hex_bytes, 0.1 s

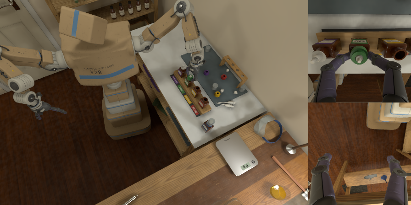R -619 960 380, 0 100 0, 97 0 25, 126, tips 0 -74 146, 0 74 147. L 239 1013 678, -1 100 0, 47 0 -88, 33, tips 0 24 145, 0 -25 146. Base. Camera 1145, -1 90 43, 100 1 0

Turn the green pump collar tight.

8008008008008008000008008008008008008008058007FD7FC7F88FBDBC800800800800800800800800800
